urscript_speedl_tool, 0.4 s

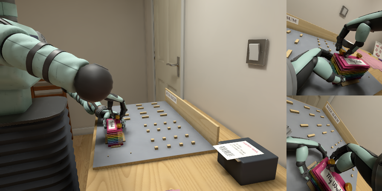R -124 299 775, 0 100 0, 92 0 40, 18, tips 14 24 105, 20 54 106, 5 54 106. L -144 347 781, 17 34 -92, -98 -1 -18, 58, tips 13 -4 104, 18 -74 105, 3 -74 105. Base. Camera 392, -1 27 96, 100 4 0

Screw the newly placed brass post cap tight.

speedl(in_tool([-0.001, -0.003, 0.000, 0.01, -0.01, -1.93]), a=5) # right
rq_move(157) # right
set_thumb([-0.003, -0.013, 0.000]) # right
set_index([0.000, 0.011, 0.000]) # right
set_middle([0.000, 0.019, -0.002]) # right
speedl(in_tool([0.001, 0.000, 0.002, 0.00, 0.00, 0.00]), a=5) # left
rq_move(74) # left
set_thumb([0.000, 0.000, 0.000]) # left
set_index([0.000, 0.000, 0.000]) # left
set_middle([0.000, 0.000, 0.000]) # left
set_base([0.000, 0.000, 0.000])
